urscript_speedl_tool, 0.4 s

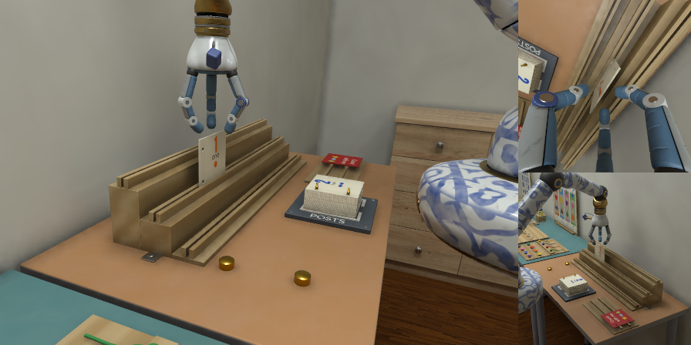R -80 129 660, 0 100 0, -93 0 37, 42, tips 0 -34 147, 22 13 147, -23 13 147. Base. Camera 301, 1 31 95, 100 -5 0

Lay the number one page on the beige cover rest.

speedl(in_tool([0.001, 0.001, 0.003, 0.00, 0.00, 0.00]), a=5)
rq_move(220)
set_thumb([0.000, 0.021, -0.005])
set_index([-0.019, -0.010, -0.007])
set_middle([0.017, -0.010, -0.007])
set_base([0.000, 0.000, 0.000])
